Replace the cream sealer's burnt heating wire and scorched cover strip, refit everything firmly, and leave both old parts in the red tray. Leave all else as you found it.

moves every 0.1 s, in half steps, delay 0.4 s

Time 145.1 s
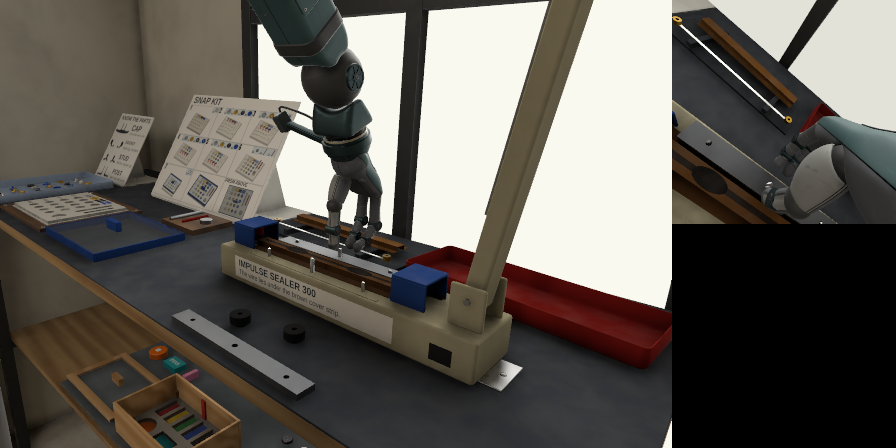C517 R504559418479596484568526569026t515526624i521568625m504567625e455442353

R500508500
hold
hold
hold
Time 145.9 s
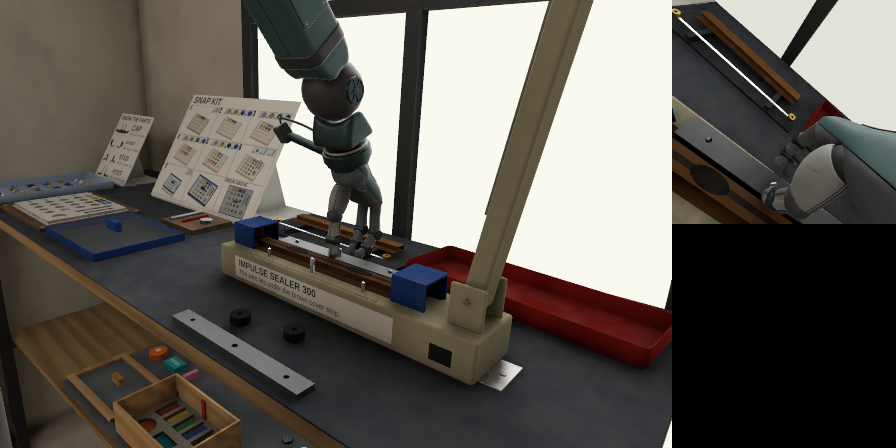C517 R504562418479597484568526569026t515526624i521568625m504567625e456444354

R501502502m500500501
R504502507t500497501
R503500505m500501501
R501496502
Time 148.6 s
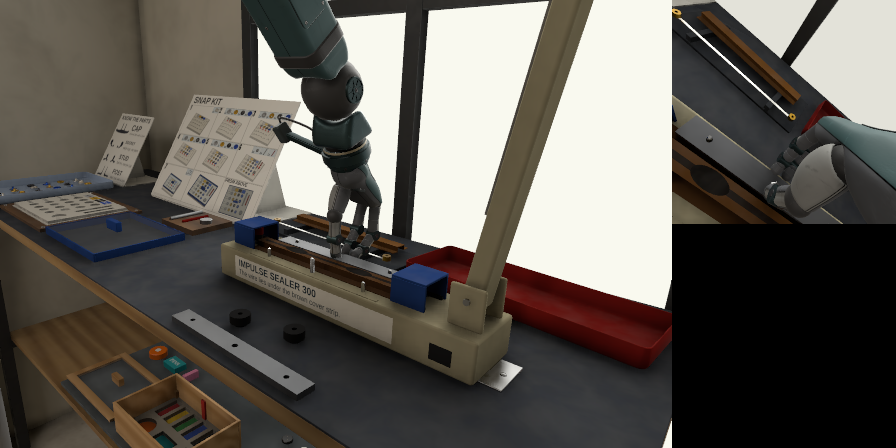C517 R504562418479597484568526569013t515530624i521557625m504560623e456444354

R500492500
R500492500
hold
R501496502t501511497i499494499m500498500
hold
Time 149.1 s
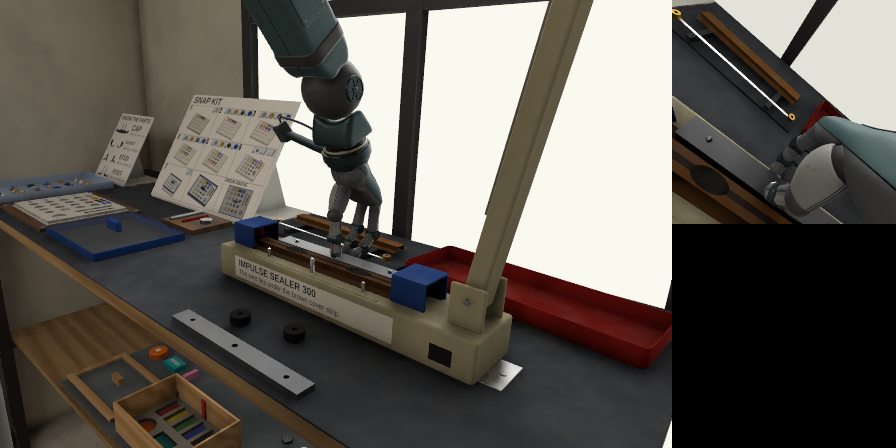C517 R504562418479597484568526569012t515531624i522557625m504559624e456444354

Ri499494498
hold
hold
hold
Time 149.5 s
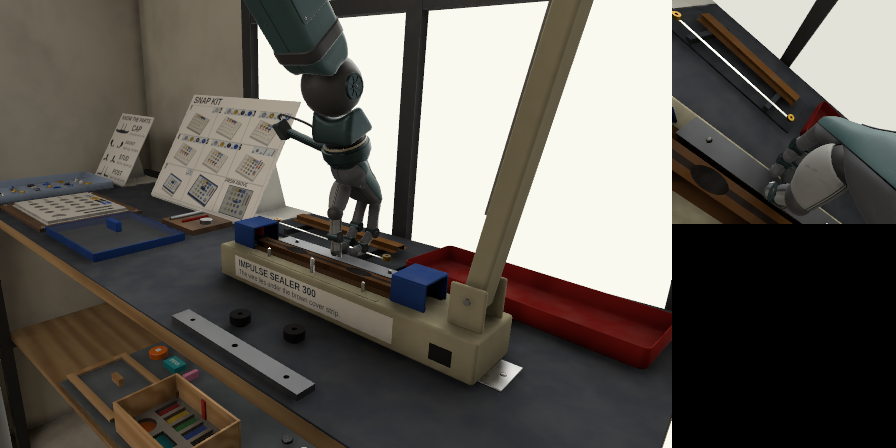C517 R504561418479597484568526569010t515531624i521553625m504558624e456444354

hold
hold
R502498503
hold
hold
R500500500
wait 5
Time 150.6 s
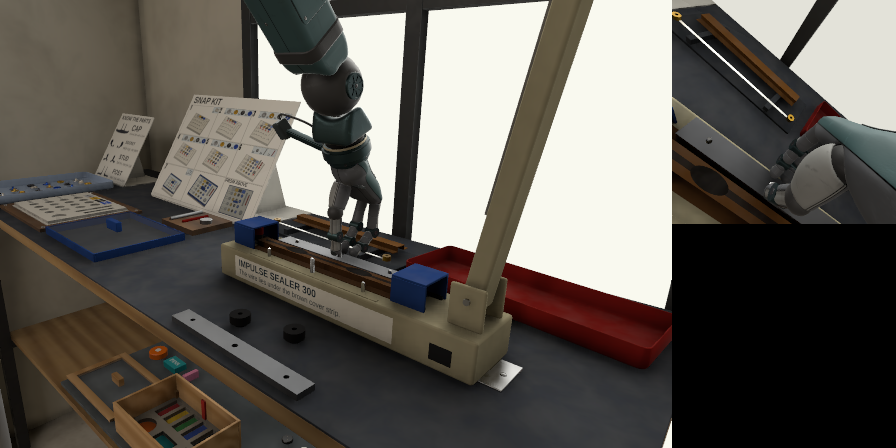C517 R504561418479597484568526569009t515531624i520553625m504558624e456444354

hold
R500502500
R500506500
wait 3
Rt500507498i500497499
Rt500501500i500499500
Rt500498500i500502500m500502500
Rt500497500i500505500m500504500
Rt500494500i500513501m500508501
Ri500516501m500507501
Rt500499500i500514501m500506501
Ri501505501
hold
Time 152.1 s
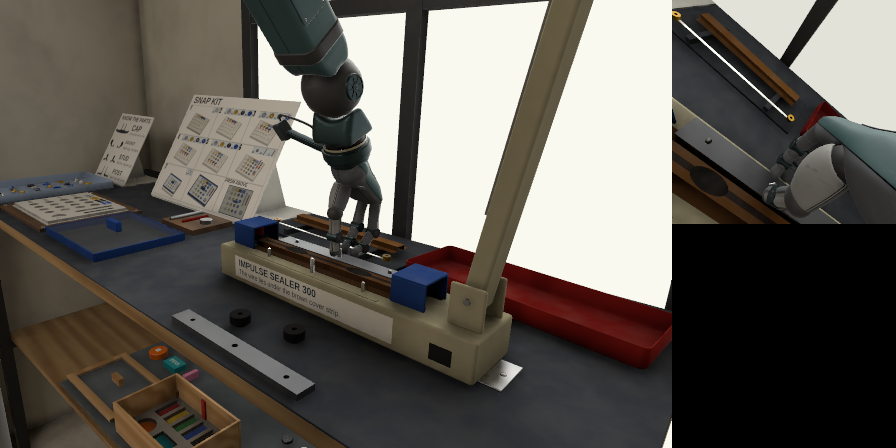C517 R504561418479597484568526569014t515528624i520553623m504560624e456444354

hold
R500492500i500499500
R500484500
R499482498498498501500
R499484498
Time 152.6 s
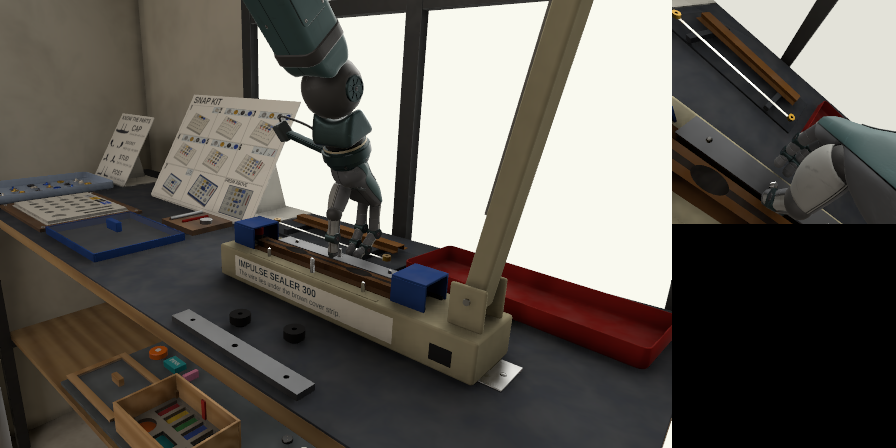C517 R504561418479597484568526569027t515525624i521568626m504567625e456444354

hold
hold
R500500500
hold
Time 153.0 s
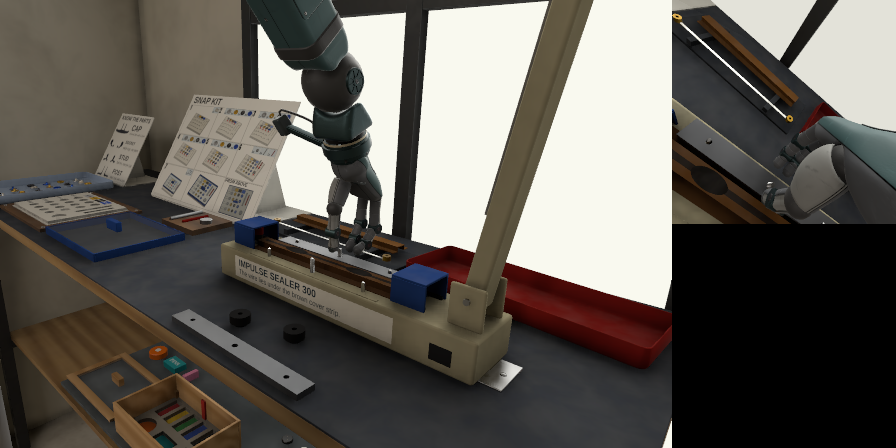C517 R504559418479596483567526569027t515526624i521568626m504567625e455443353

Rt500495500i500505500m500506500
R497500499502498496500
R495498496506496494500
R492498495508494490500
R492498495508492490500
R492498495508492490500
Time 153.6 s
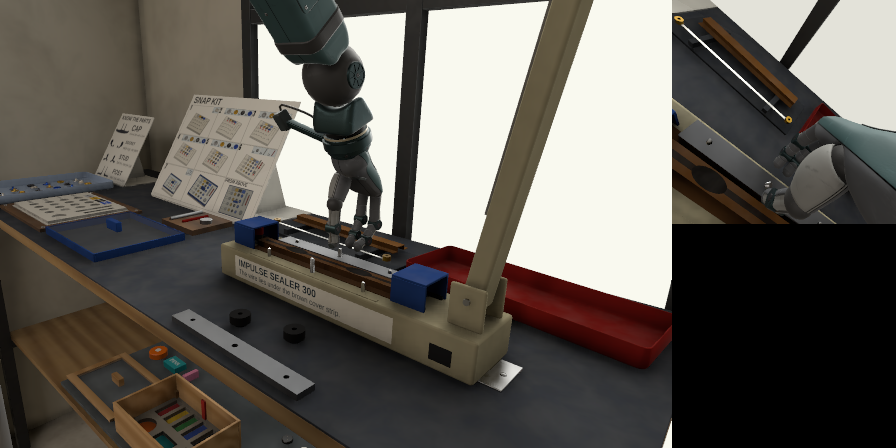C517 R504558418479596483567527569028t515525624i521568626m504568625e455442353

R495498496508494490500
R495498496508494490500
R492500495508494490500
R493506497506494491500
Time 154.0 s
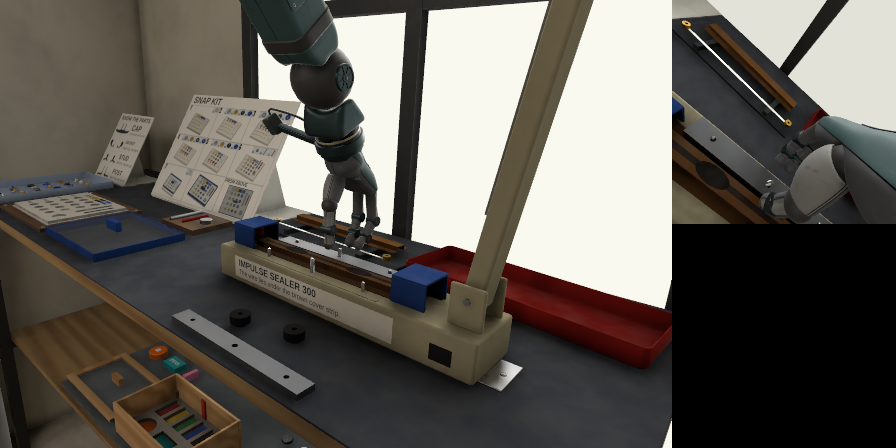C517 R503558417486598487566519573037t515521624i521573626m504573625e453440351

R496512498503496493500
R499516498
R500516500
R500510500500500500500
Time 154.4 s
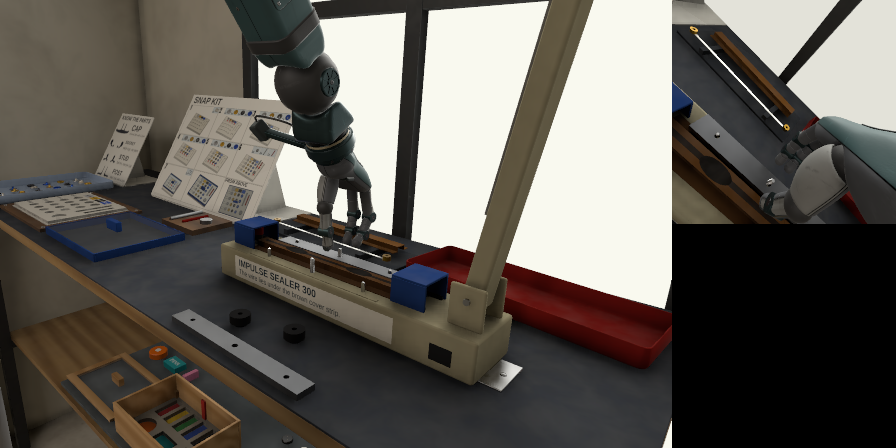C517 R502557417494599492563510577037t515521624i521573626m504573625e452437350

hold
hold
Rt501506500i500494500m500495500
hold
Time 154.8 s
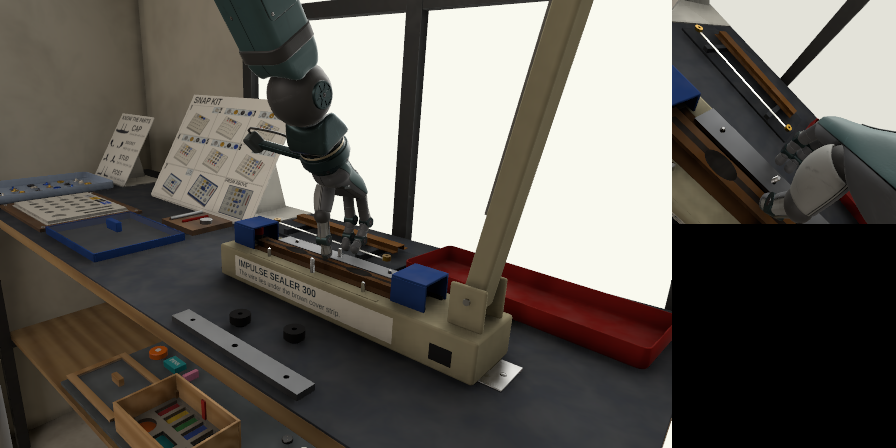C517 R502560416496600493562507578037t515521624i521573626m504573625e452438351

Rt500506500i500494500m500495500
Rt500506500i500493500m500495500
Ri500494500m500495500
Rt500505500i500493500m500495500
Rt500505500i500493499m500495500
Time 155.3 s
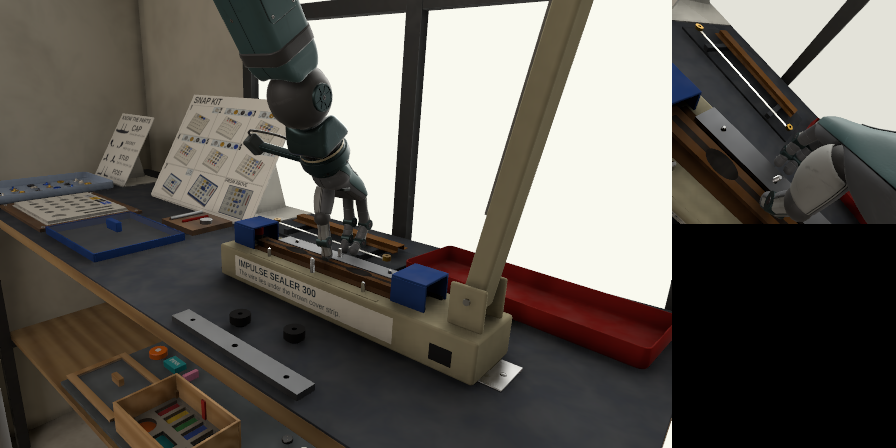C517 R502561416496600493562507578031t515523625i521569626m504570625e452439351

Rt500505500i500492499m500495500
Rt500505500i500497499m500500499
Rt500506499m500501499
Rt500506499
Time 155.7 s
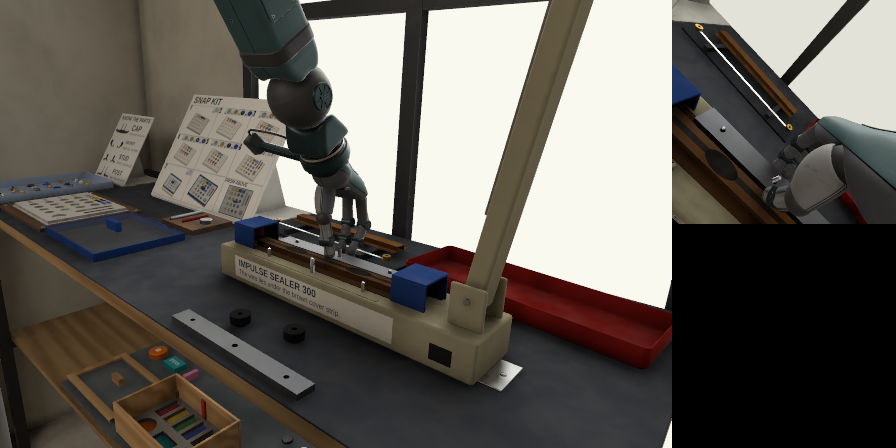C517 R502560416497600494562507578020t515528625i521562626m504564625e452439351

Rt500506499
Rt500504500
Rt500503500
Rt500503500
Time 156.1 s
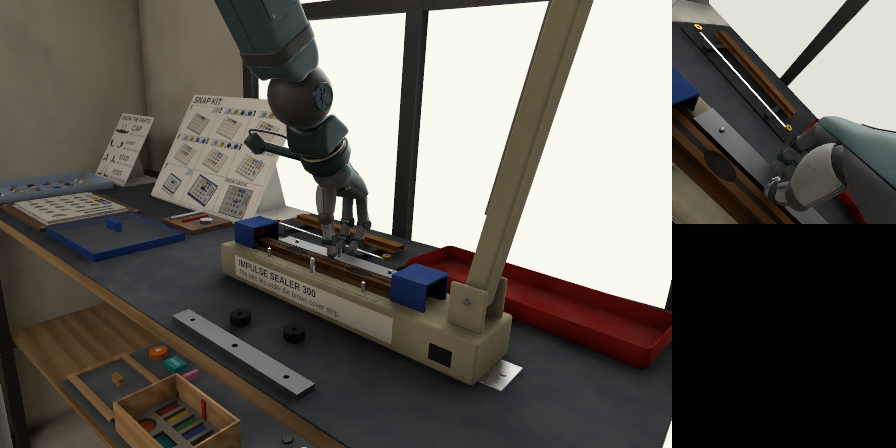C517 R502560417497600494562507578014t515533625i522561626m504563625e452439351

Rt500501499i499496499
Rt501506498i499492498m500498500
Rt501511495i499489496m500496498
Rt501513495i499487496
Rt501513495m500496498
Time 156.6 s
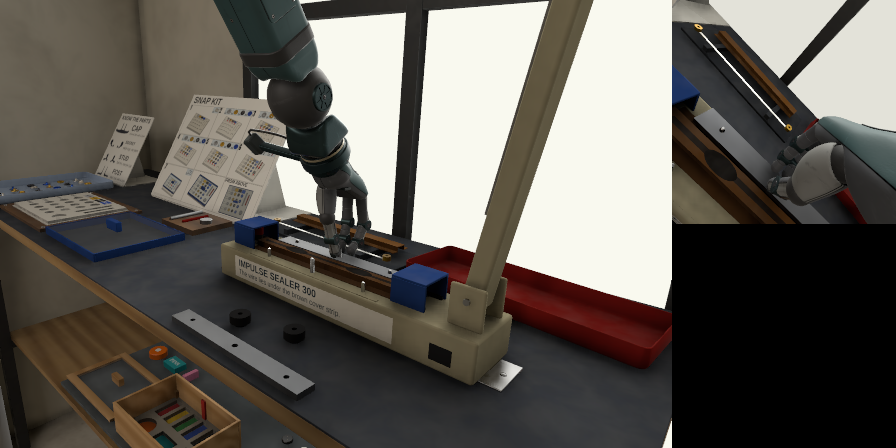C517 R502560417497600494562507578008t515539624i521561626m504563625e452439351

hold
hold
Ri500487495m500499500
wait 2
Rt501513495
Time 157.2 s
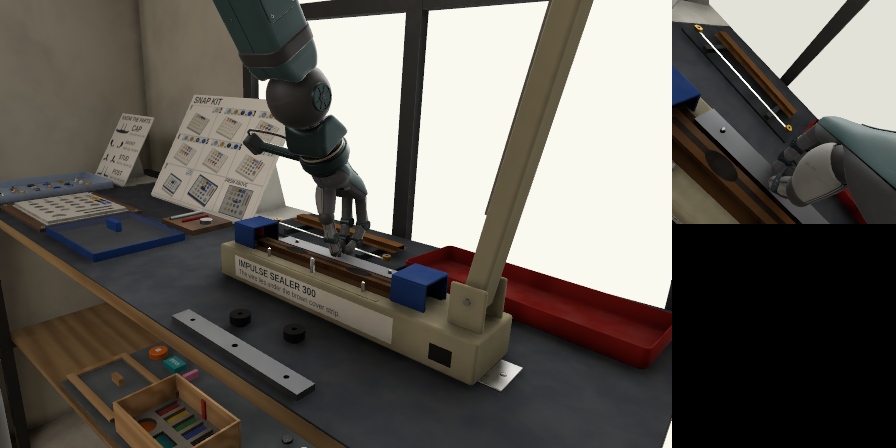C517 R502560417497600494562507578004t516541623i521561626m504559623e452439351

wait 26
R499498498
R499492498
R500486500
R500482500
R499482503
R499488503t501505498i499496499
R498488501t501506497i499495498
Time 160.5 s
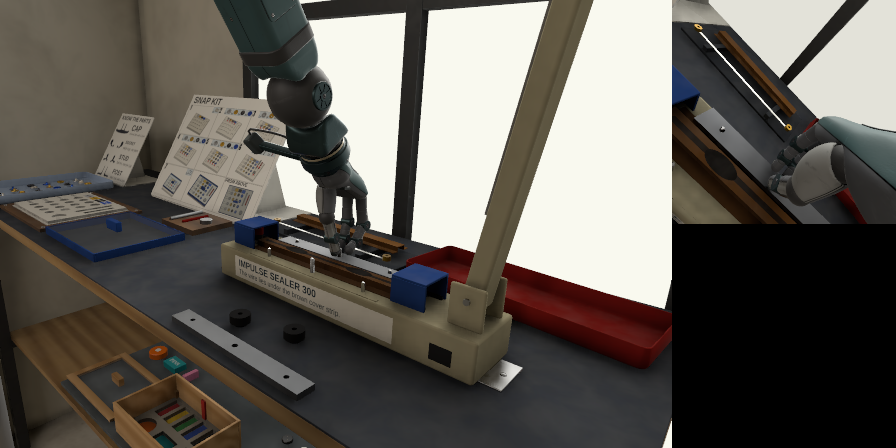C517 R502560416497600494562507578003t516542623i522562626m504558623e452438351

R499488498t500496503i500499501m500499502
R500492500
Ri500498501m500498502
Rt501500501i500496501m500496501
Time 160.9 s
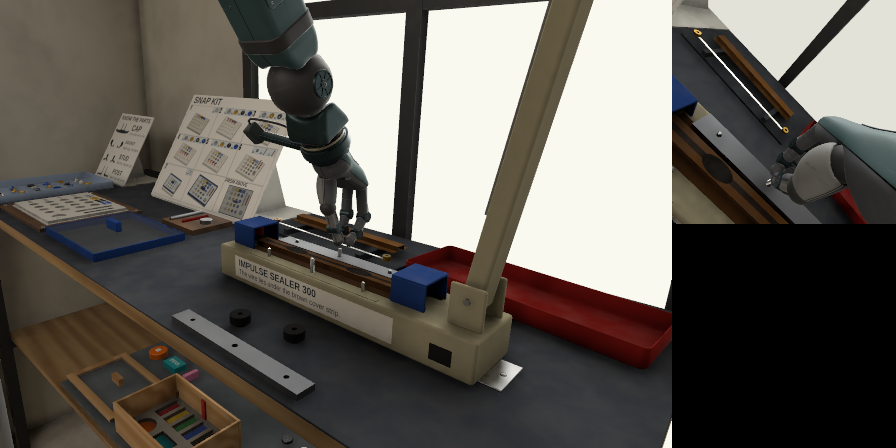C517 R502557416497600494562507578000t515546621i521554624m504558623e451437350

Rm500495500
Rt501492500i500504500m500503500
Rt501480499i501518499m500516499
hold
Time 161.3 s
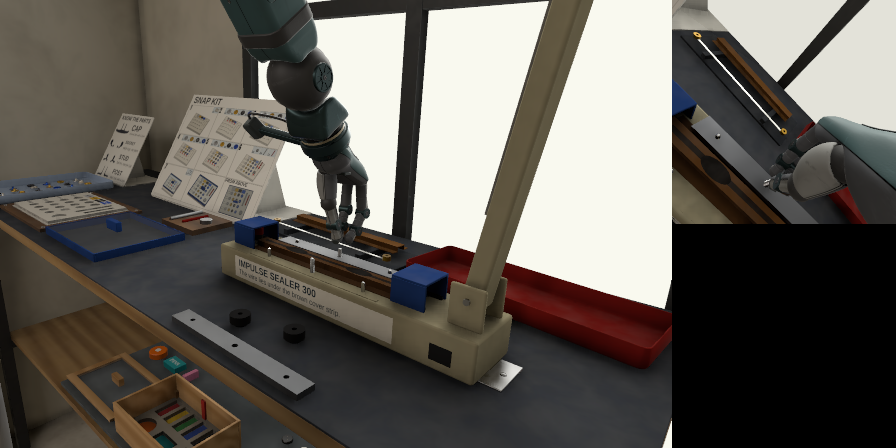C517 R502555416497600493562507578000t514542624i521554626m504557625e451436349

Rt500487500i500514500m500512500
hold
Ri499502500
hold
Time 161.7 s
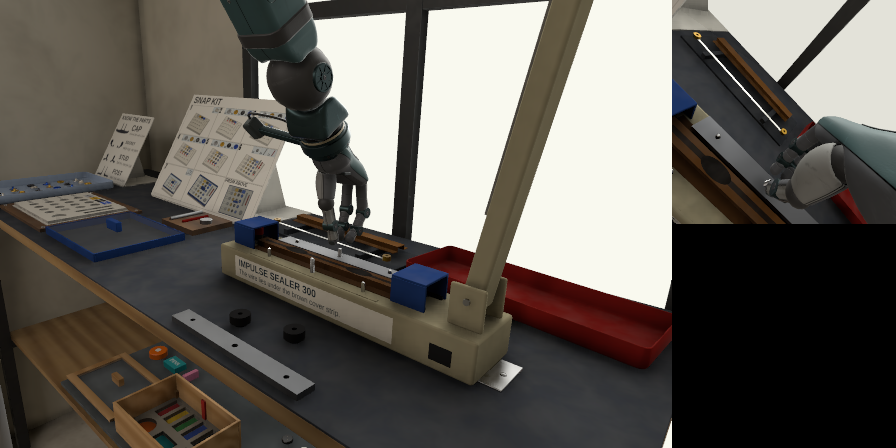C517 R502555416497600493562507578016t515531625i522562626m504563625e451436349

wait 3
R500484500
R500468500
R499462498
R499468498
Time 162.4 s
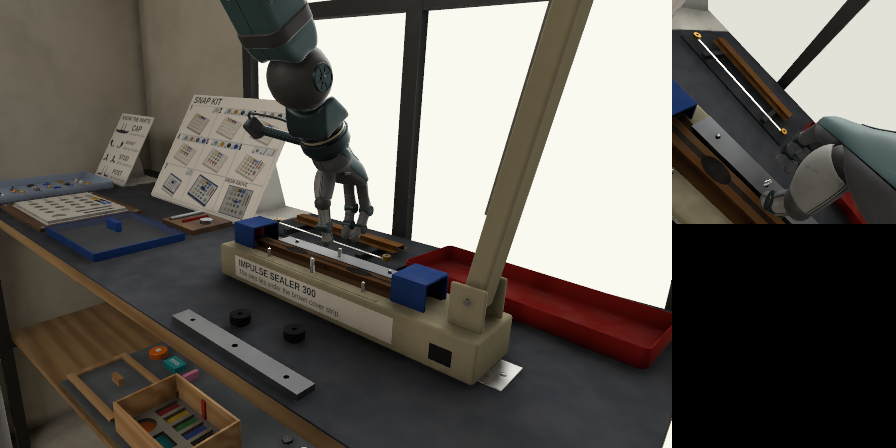C517 R502555416497600493562507578034t515523625i521571625m504571625e451436349

R500482500
hold
hold
R507500503494506509500t500504500i500496500m500496500
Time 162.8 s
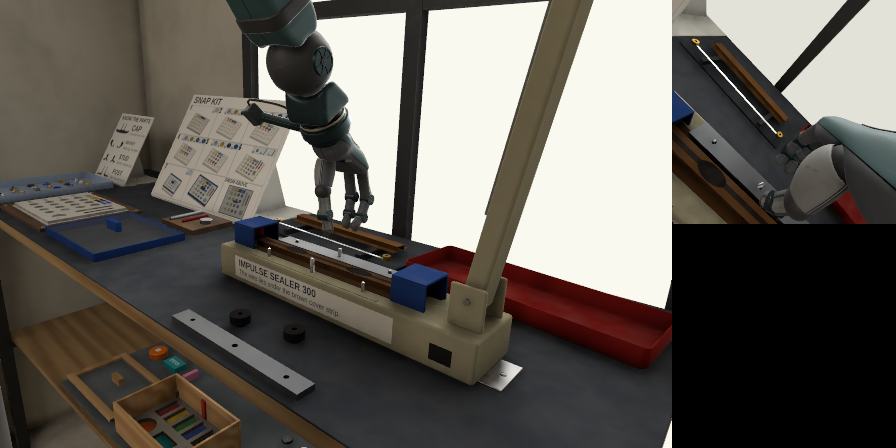C517 R502550416497600494562507578034t515523625i521571625m504571625e449433347

R512504507489512516500t500506499i500497500m500499500
R514520507485516521500t500503500i500496500m500497500
R514534507485514521500t500506498i500496499
R508536505491510513500t500499500i500499500
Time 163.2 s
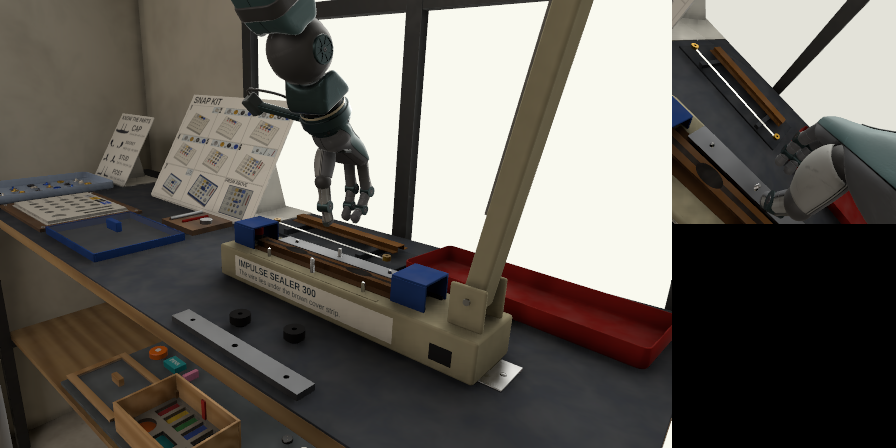C517 R502548416497600494562507578034t515523625i521571625m504571625e448432346

R504530502498504504500t500499500
R500516500
hold
hold
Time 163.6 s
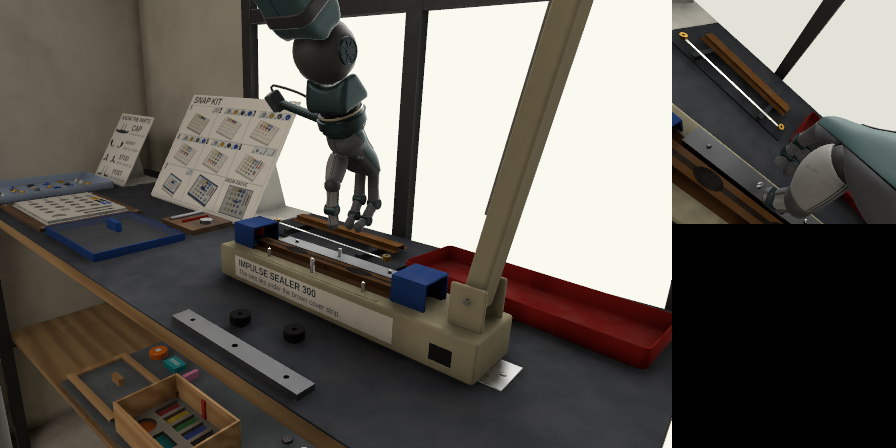C517 R504552417482597485567524570025t515527624i521567625m504568625e453438350

hold
R500510500
R500520500
R500522500
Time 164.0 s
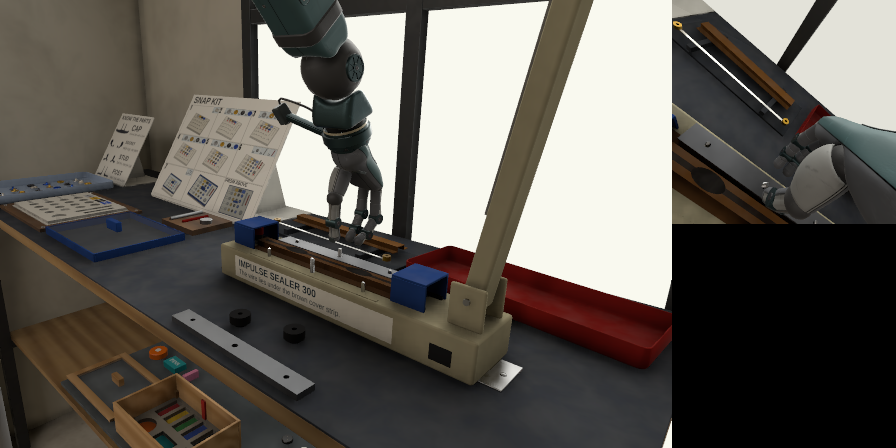C517 R504556418480597484568526569026t515527624i521567625m504568625e454441352

R500520500
R500518500
R500514500
R500512500
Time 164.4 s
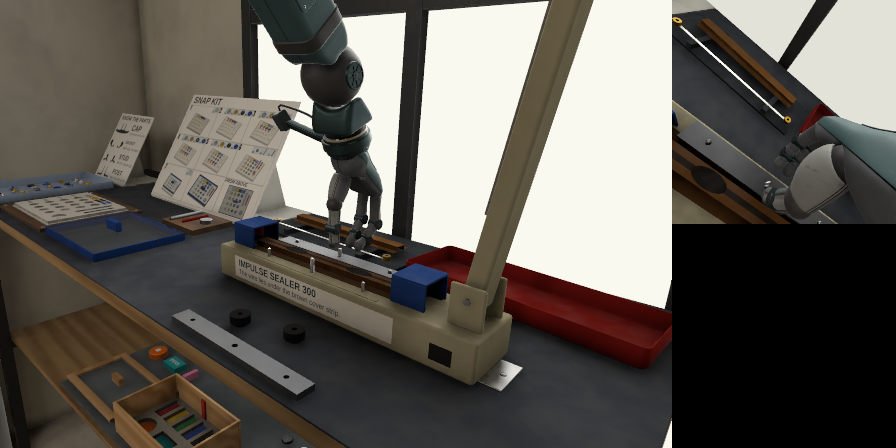C517 R504558418480597484568526569026t515527624i521567625m504568625e455442352

R500512500
R500508500
hold
hold
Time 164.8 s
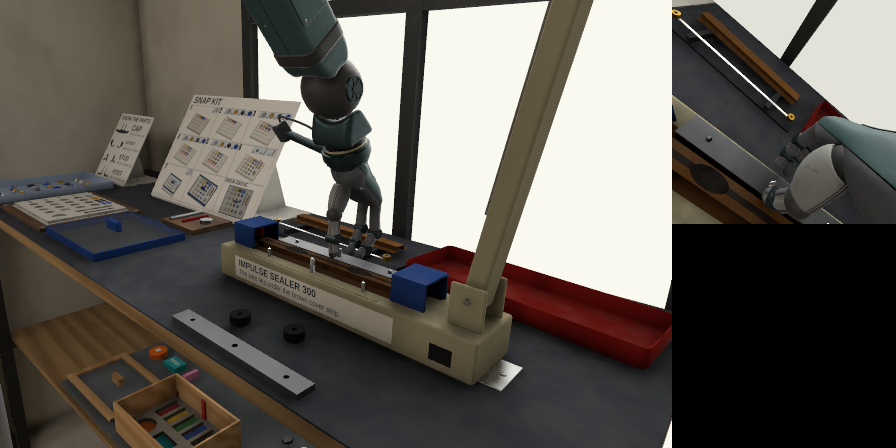C517 R504562418480597484568526569026t515527624i521567625m504568625e456444354

R497504495
R495504492
hold
hold
R500506500t499497501
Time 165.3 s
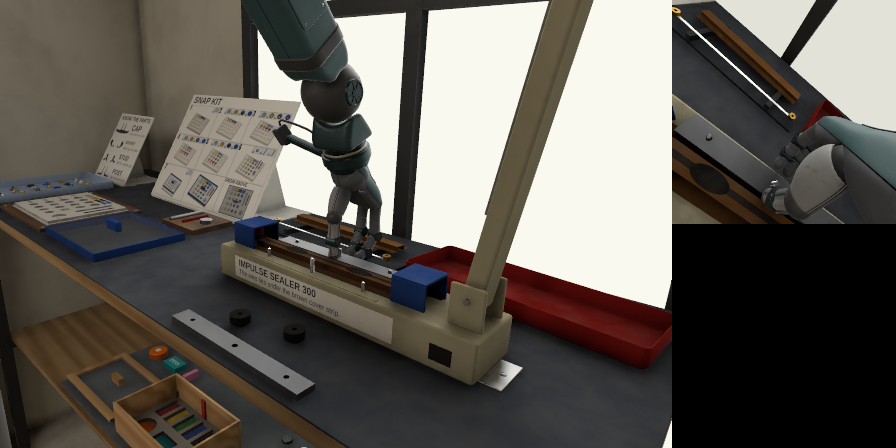C517 R504563418480597484568526569026t515526624i521567625m504568625e456445354

R502504503
R502502503t499497501
R500500500
hold
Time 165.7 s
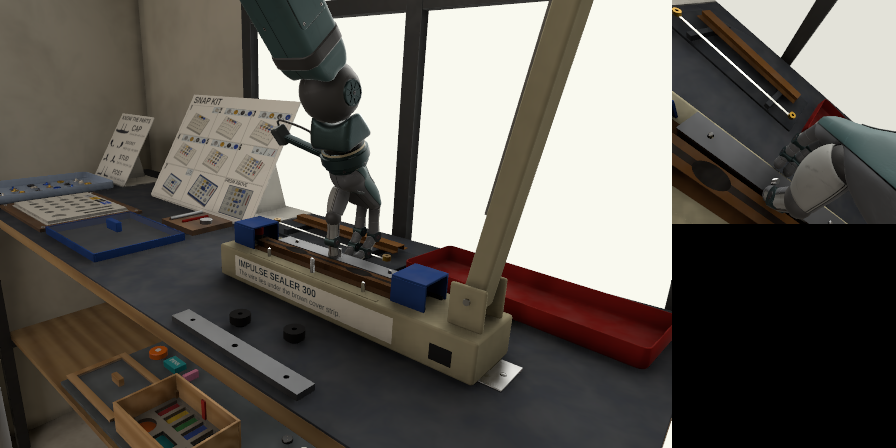C517 R504563417480597485568525569024t516528624i521567625m504568625e456444354

R499500498
hold
hold
Rt500505500i500495500m500495500
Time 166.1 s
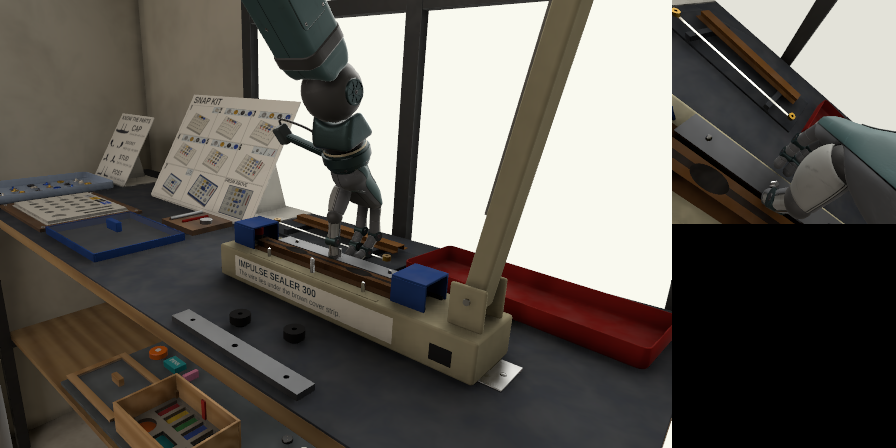C517 R504562418480597484568526569026t515526625i521567625m504568625e456444354

hold
Rt500506500i500494500m500495500
Rt500506500i500494500m500500499
Rt500506500i500494500
Rt500507500i500494500
Rt500505499i500497499m500499500
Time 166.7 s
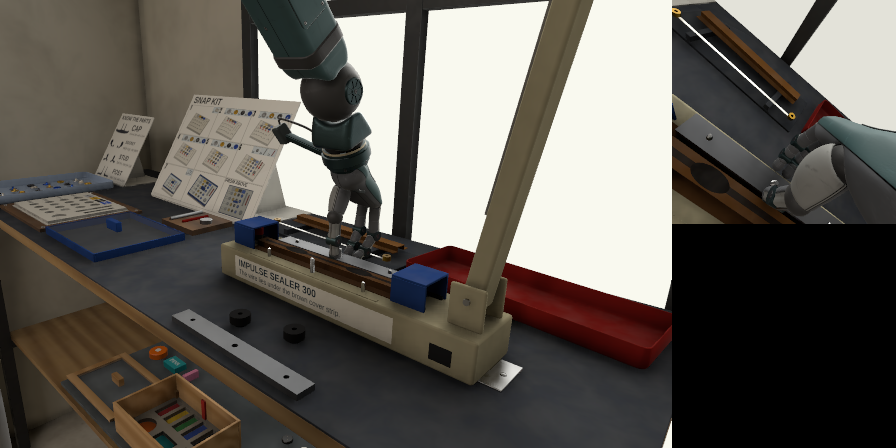C517 R504562418480597484568525569020t515529625i521563626m504565626e456444354

Rt500509497i500494498m500497500
Rt501513495i499492496m500496499
Rt501514495i499490496
Rt501514496i499489496m500497499
hold
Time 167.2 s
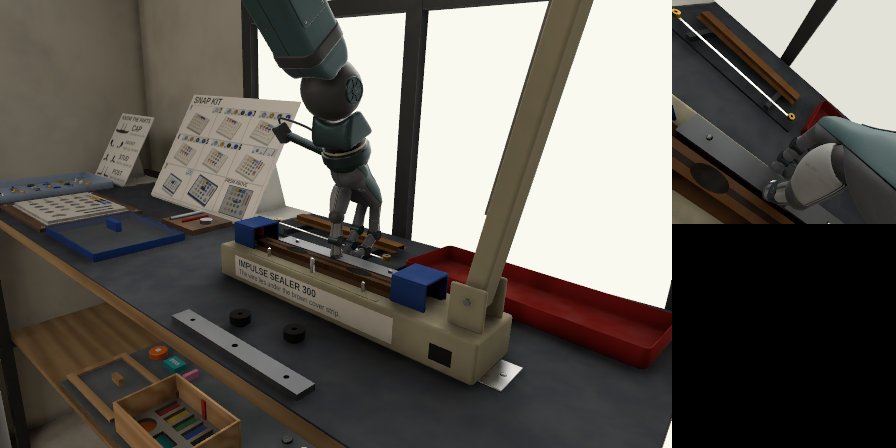C517 R504562418480597484568525569016t515531626i521560627m504565625e456444354

hold
R500500500
R500498500
R500494500
R500492500
R500494500
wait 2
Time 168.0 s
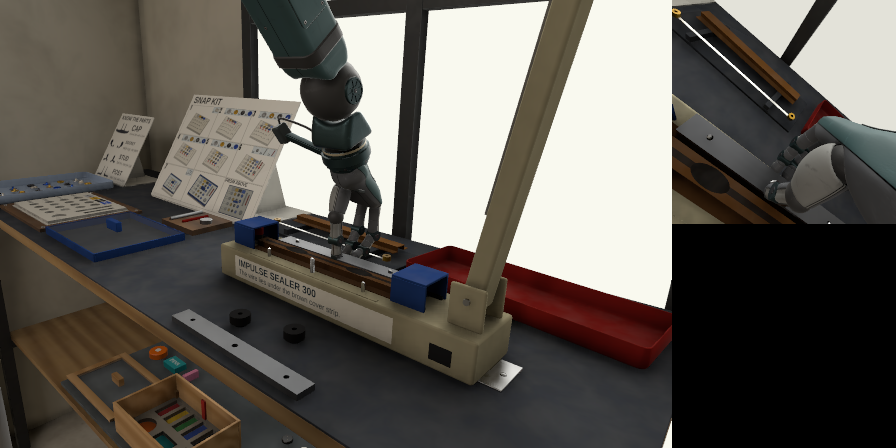C517 R504562418480597484568525569014t515532625i521560626m504561624e456444354

R501498502
hold
R501496502
R501494502
R501494502
R501494502
hold
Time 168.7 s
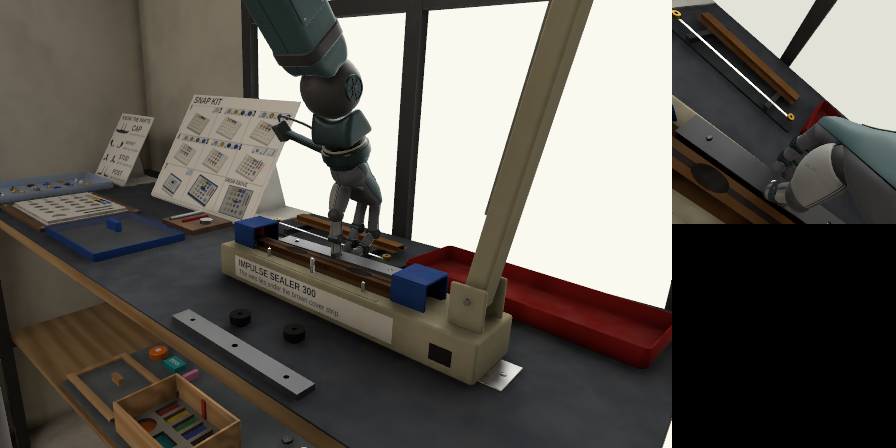C517 R504561418480597484568525569013t515532625i521559626m504561624e456444354

hold
hold
hold
hold
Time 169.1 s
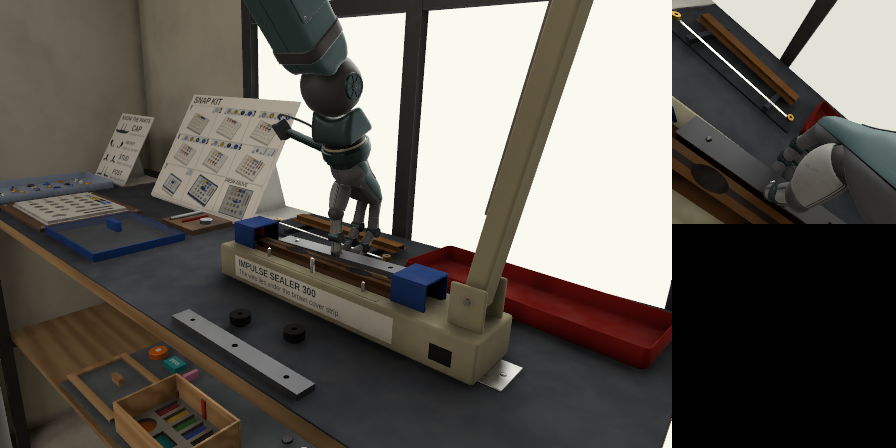C517 R504561418480597484568525569013t515531625i521558625m504561624e456443353

R501496502
R501494502
R501492502t502515495i500492497
R500492500
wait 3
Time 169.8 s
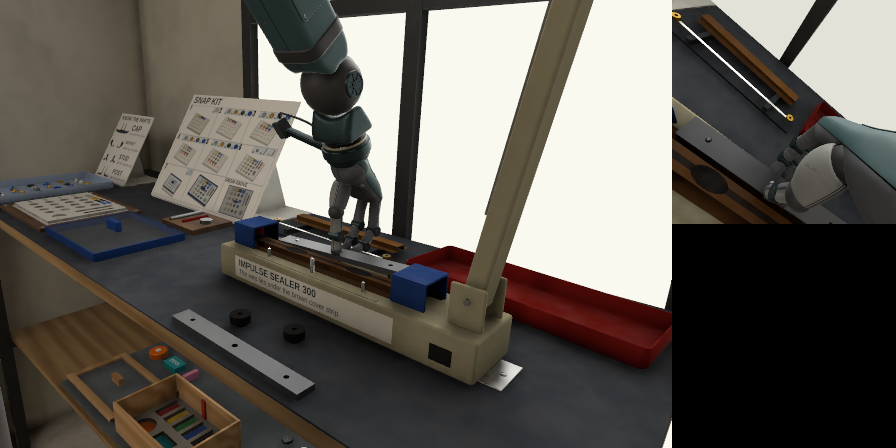C517 R504560418480597484568525569013t515531625i521558625m504560624e455443353

R498500497
R496498493
hold
R498498497
Rt500513496i499489496
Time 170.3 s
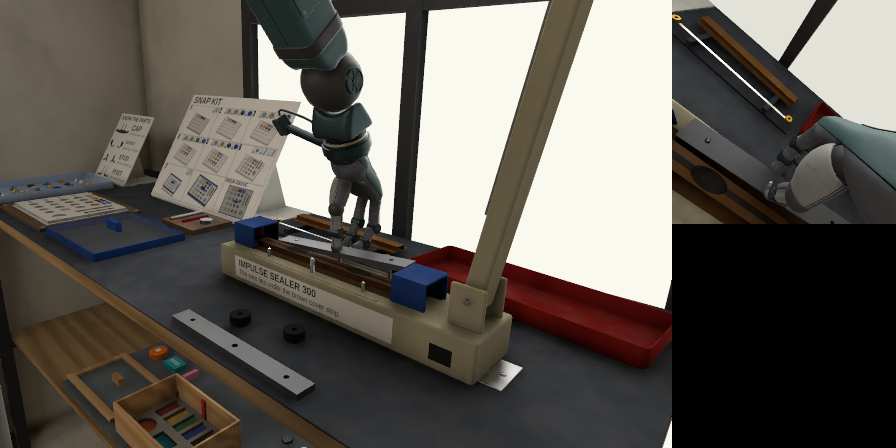C517 R504559418480597484568525569013t515532625i522559625m504561624e455443353

hold
R499498498
R500496500
R501494502
R501494502
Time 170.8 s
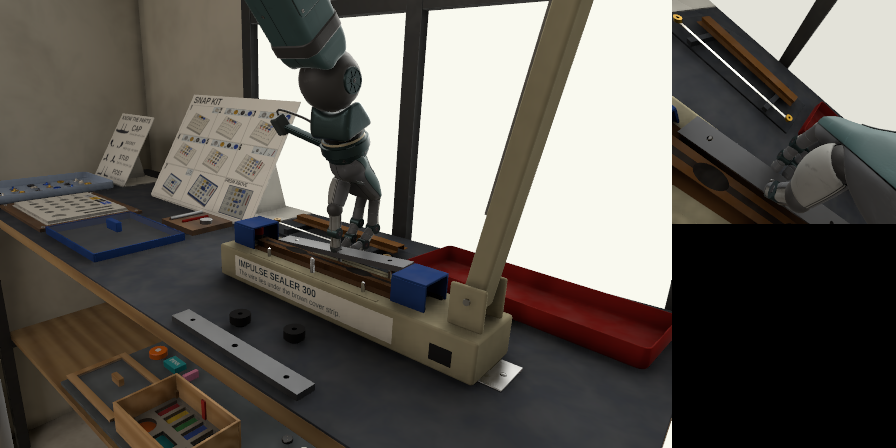C517 R504559417480597485568525569013t516533624i522560626m504562624e455442353

hold
R500496500
hold
R500496500
hold
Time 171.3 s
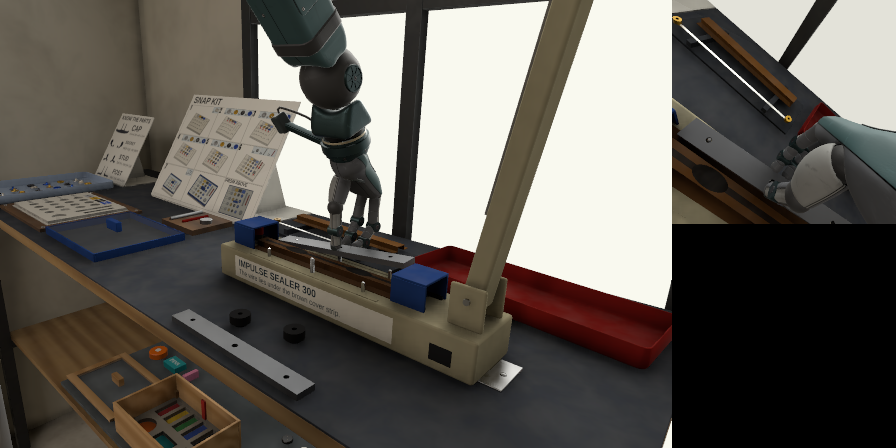C517 R504558417480597485568525569013t516532625i522559626m504561624e455442353

hold
R500502500
R500504500
R499506498
R499506498
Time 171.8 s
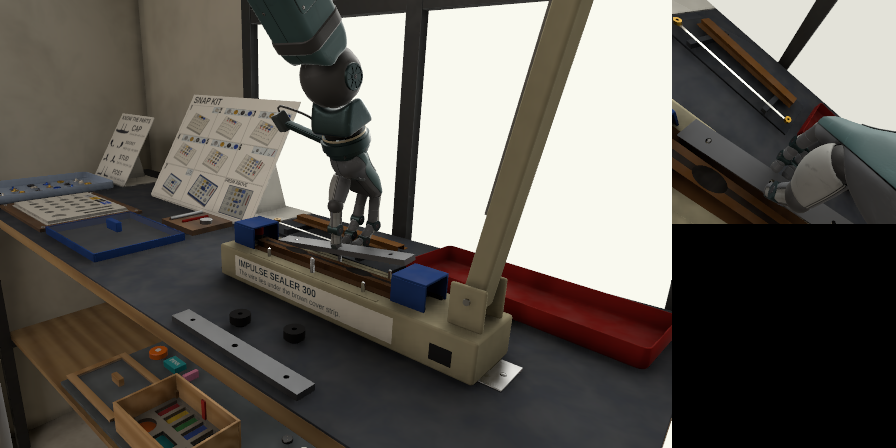C517 R504558418480597484568525569013t516532625i522559626m504561624e455442352

R499508498
R500508500
R500506500
R500506500
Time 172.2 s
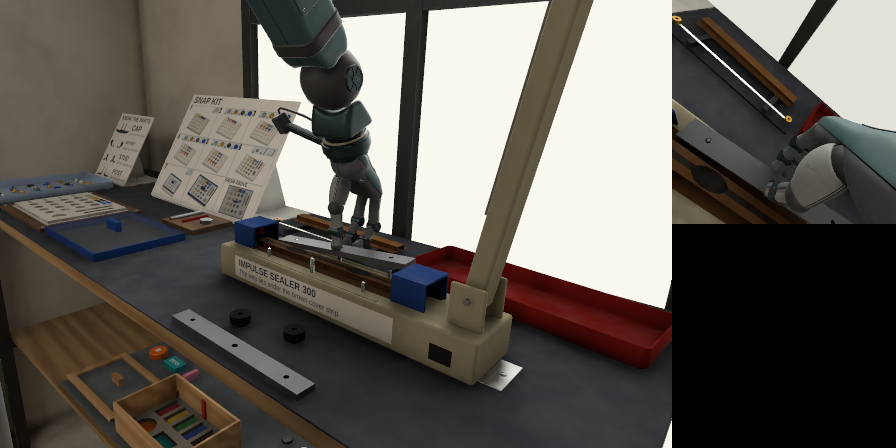C517 R504559418480597485568525569013t515532625i522559625m504561624e455442353

R498508501
R498508501
hold
hold
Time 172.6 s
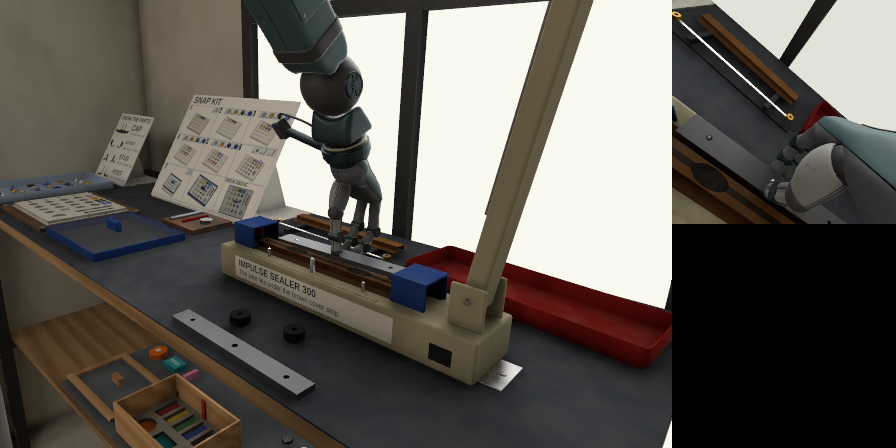C517 R504561417480597484568526569013t515532625i522559625m504562624e456443353

hold
hold
Rt500507499i499495499m500499500
Rt500499500i500499500m500499500
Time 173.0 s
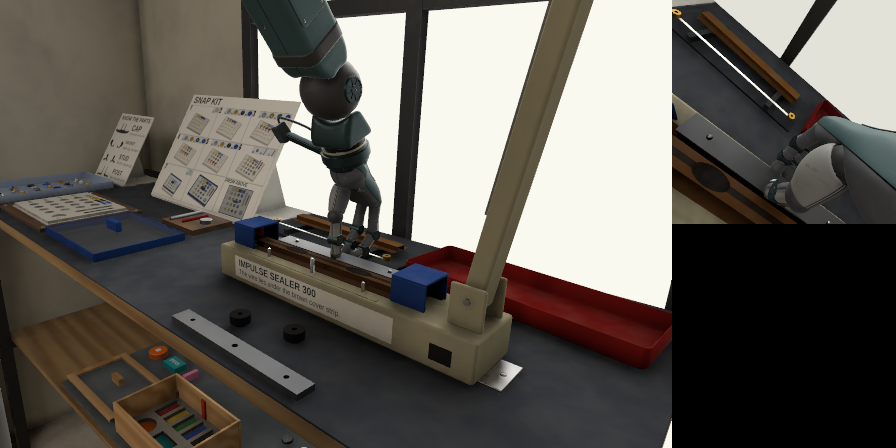C517 R504562417479597484568525569013t515532625i522559625m504561624e456444354

Rt500498500i500502500m500502500
Rt500496500i500504500m500505500
R500500500t500493500i500508500m500507500
Ri500509500m500504501
Ri499505500
Ri499501500
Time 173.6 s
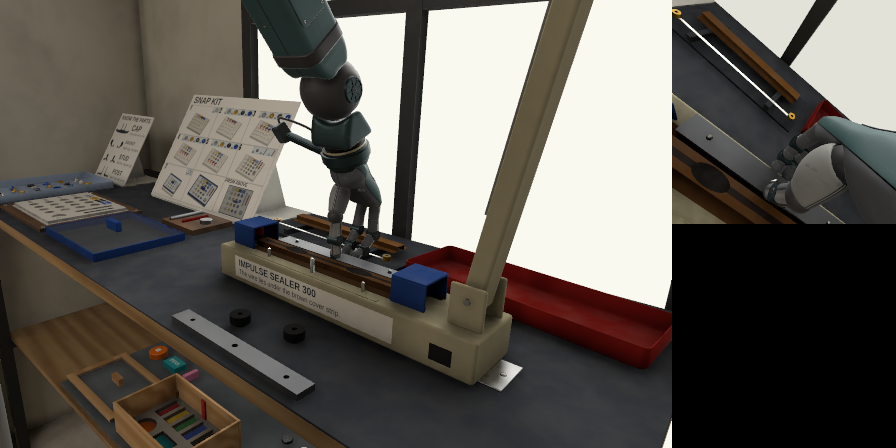C517 R504562417480597484568525569015t515531625i522560626m504562624e456444354

Rt500498500
hold
hold
R500492500
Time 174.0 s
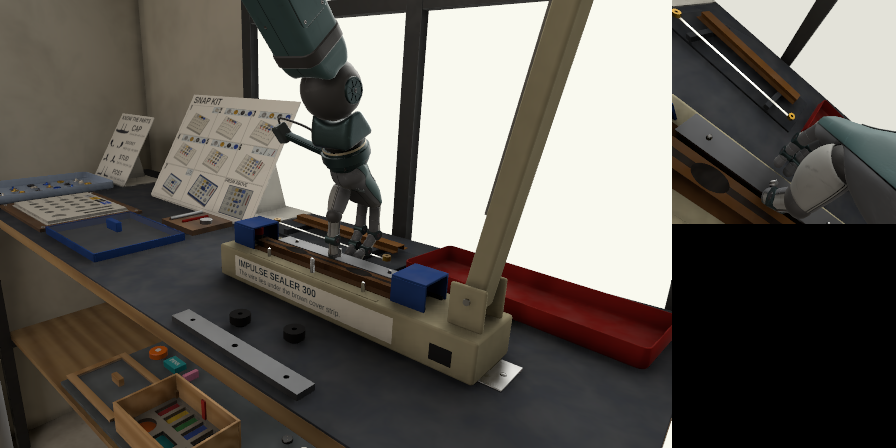C517 R504562418480597484568525569027t515526625i521568626m504567625e456444354

R500484500t500499500
R500480500498498501500
R501482502t500501500
R501488502
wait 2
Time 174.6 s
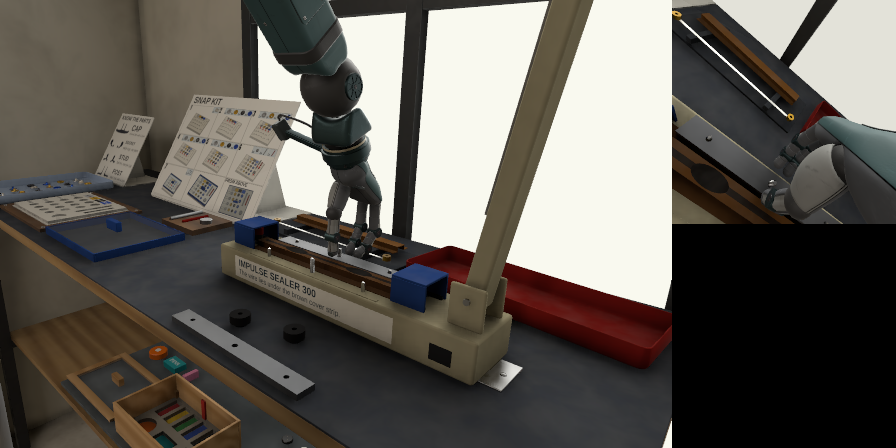C517 R504561418480597484568525569027t515525624i521568626m504567625e455443353

hold
R497500499502498496500t500495500i500505500m500506500
R493500497506496494500
R492498495508494490500
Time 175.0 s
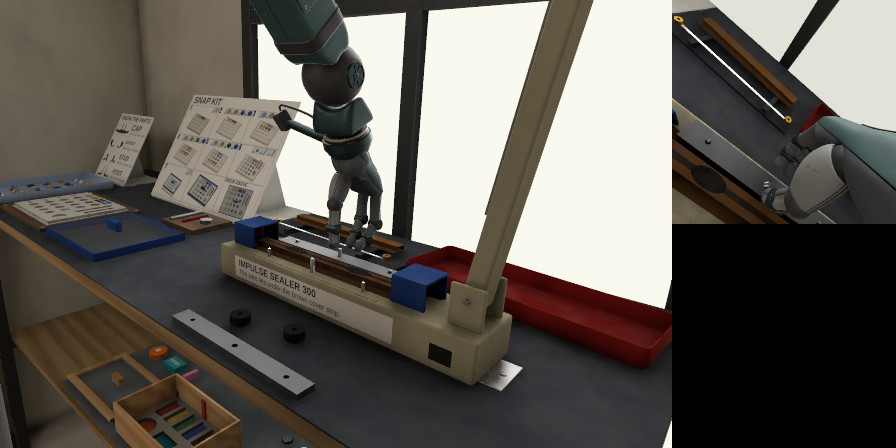C517 R504558418479596483567526569027t515526624i521568626m504567625e455442353

R492498495508492490500
R492498495508492490500
R492500495508494490500
R492500495508494490500
R493500497508494490500
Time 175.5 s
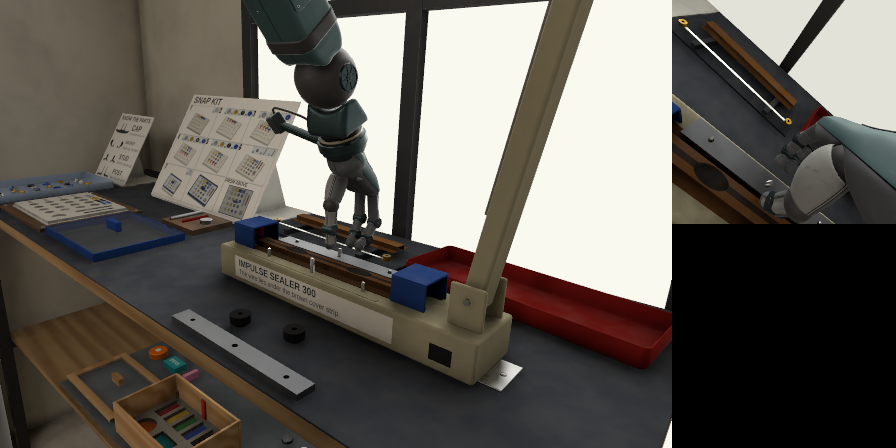C517 R503558417484598486566521572036t515522624i521572626m504573625e454440352

R496504498505494492500
R496510498503496493500
R497516499
R500516500
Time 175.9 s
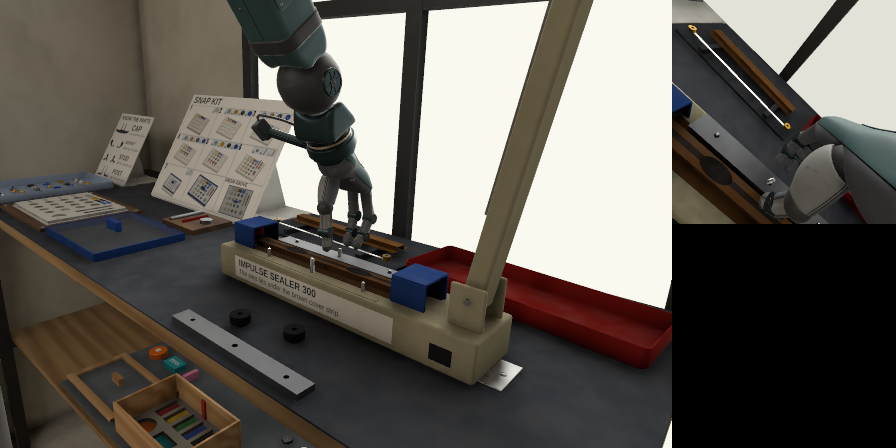C517 R502558416492599491564512576037t515521624i521573626m504573625e452438350

R500510500500500500500
hold
hold
Rt500506500i500494500m500495500
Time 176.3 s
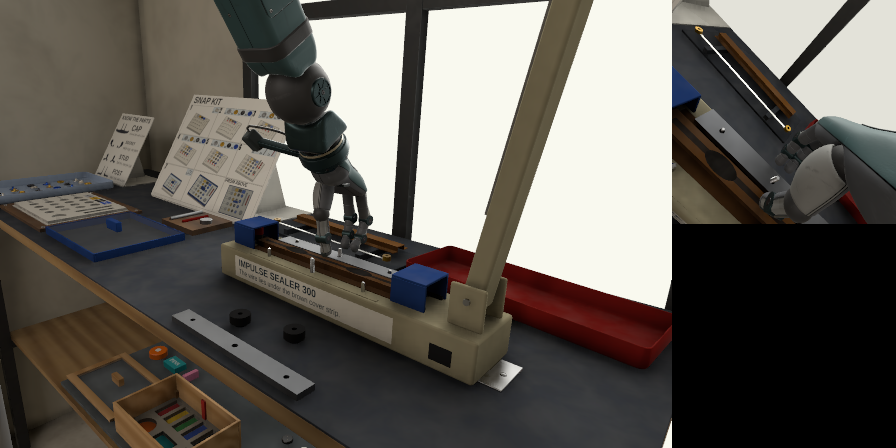C517 R502560416497600494562507578037t515521624i521573626m504573625e452438351

R500502500
Ri500494500m500495500
Rt500506500i500494500m500495500
Rt500506500i500494500m500495500
